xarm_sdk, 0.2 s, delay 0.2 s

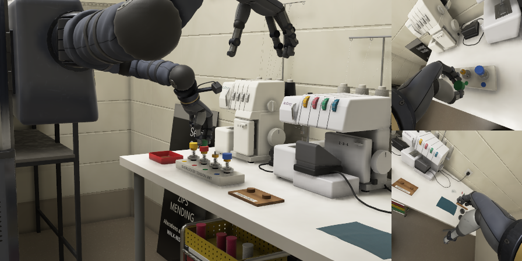R 380 -362 1138, 0 0 -100, 100 0 0, 96, tips 15 -12 123, 21 106 124, 4 106 125, -13 107 122, -28 104 102. L 506 149 870, 0 0 -100, -79 -61 0, 21, tips 15 -27 124, 24 -64 125, 6 -63 125, -10 -42 56, -22 -42 51. Base. Camera -169 -1252 1134, 42 90 -15, 91 -42 1
right.set_servo_cartesian([380.1, -362.5, 1138.0, -180.0, 0.0, 89.9])
right.set_gripper_position(850)
right.move_thumb(14.9, -12.0, 123.1)
right.move_index(21.1, 105.7, 124.2)
right.move_middle(3.9, 106.3, 125.3)
right.move_ring(-12.5, 106.7, 121.6)
right.move_little(-28.2, 104.4, 102.2)
left.set_servo_cartesian([506.3, 148.8, 869.5, 180.0, 0.0, -52.2])
left.set_gripper_position(189)
left.move_thumb(15.4, -26.9, 124.0)
left.move_index(24.1, -63.5, 125.3)
left.move_middle(5.5, -63.0, 124.9)
left.move_ring(-9.9, -42.1, 56.0)
left.move_little(-22.0, -42.0, 50.6)
base.move(0.0, 0.0, 0.0)

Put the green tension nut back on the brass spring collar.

right.set_servo_cartesian([380.2, -362.4, 1138.0, -180.0, 0.0, 89.9])
left.set_servo_cartesian([528.8, 160.4, 869.0, 179.9, 0.0, -34.7])
left.set_gripper_position(59)
left.move_thumb(16.3, -43.3, 119.9)
left.move_index(22.4, -54.8, 122.4)
left.move_middle(5.4, -55.7, 122.0)
left.move_ring(-10.4, -41.5, 56.7)
left.move_little(-21.6, -42.0, 50.5)
base.move(0.1, 0.0, 0.0)
